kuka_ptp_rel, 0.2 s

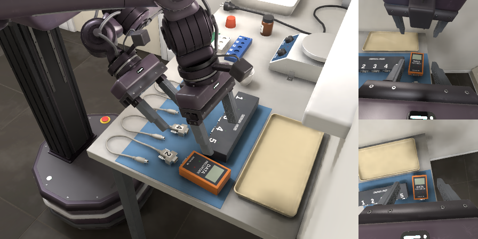R joints 106 32 -104 75 -75 -1 -41, 655 -206 926, 34 -4 -94, -11 -99 0, 84. L joints 60 -12 -66 79 -55 -87 -61, 547 -199 919, 81 -7 -59, -9 -100 0, 60. Torso joints 626. Camera 811 -614 1404, -36 60 -71, 87 48 -3

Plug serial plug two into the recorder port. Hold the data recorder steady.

R: PTP_REL {A1 0.02, A2 -0.13, A3 -0.31, A4 -0.01, A5 0.27, A6 0.10, A7 0.14}
L: PTP_REL {A1 -0.05, A2 0.22, A3 -0.11, A4 0.15, A5 0.38, A6 0.10, A7 -0.30}
SET_torso({t1 -18.9})
